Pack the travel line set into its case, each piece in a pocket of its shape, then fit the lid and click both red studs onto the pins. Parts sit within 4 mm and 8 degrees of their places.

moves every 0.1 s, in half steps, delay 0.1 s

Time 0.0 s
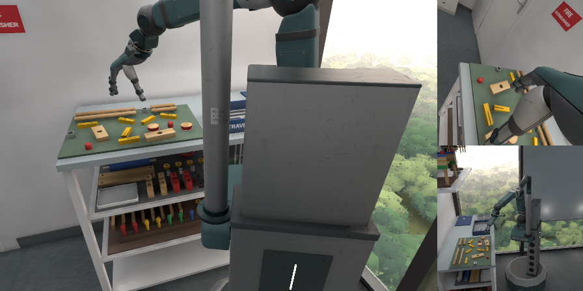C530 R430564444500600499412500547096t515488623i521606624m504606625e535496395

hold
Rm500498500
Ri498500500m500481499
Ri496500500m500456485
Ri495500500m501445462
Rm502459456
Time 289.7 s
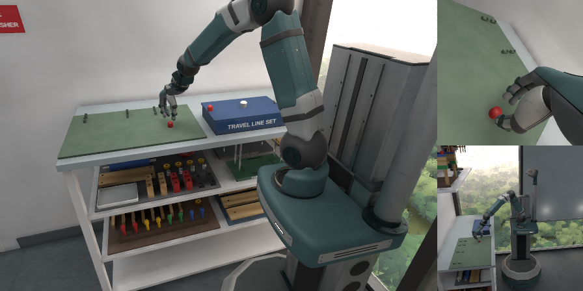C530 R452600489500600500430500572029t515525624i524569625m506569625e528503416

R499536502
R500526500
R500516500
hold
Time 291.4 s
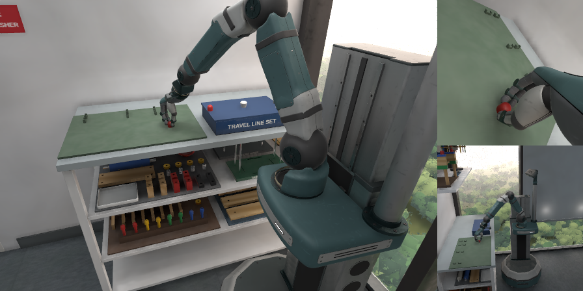C530 R452607489500600500430500572014t515532624i524561625m507561625e525504419

hold
hold
R500488500
R500474500
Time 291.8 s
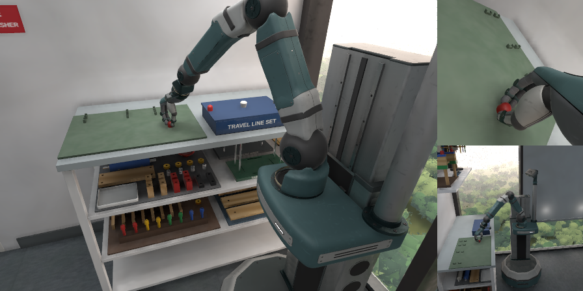C530 R452607489500600500430500572014t515532624i524560625m506561625e525504419

R500462500
R500462500
R501476498
hold
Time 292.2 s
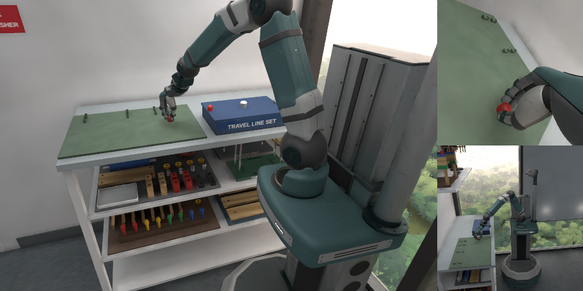C530 R452600489500600500430500572014t515532624i524560625m506561625e527503417

hold
hold
R520472506500504500500
R541444513500508500500
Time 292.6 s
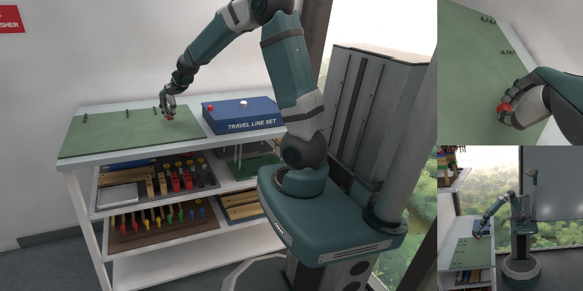C530 R452599489500600500431500572014t515532624i524560625m506561625e528503416

R563436518500512500500
R581446523500516500500
R594462528500520500500
R602478530500522500500
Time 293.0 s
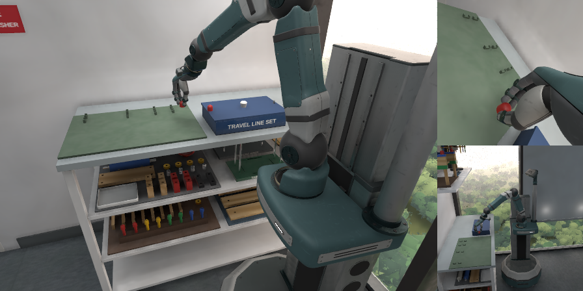C530 R467586493499600500439499579014t515532624i524560625m506561625e537499410

R606490532498522499500
R609496534499524497500
R610498532501524498500
R610500532501524498500
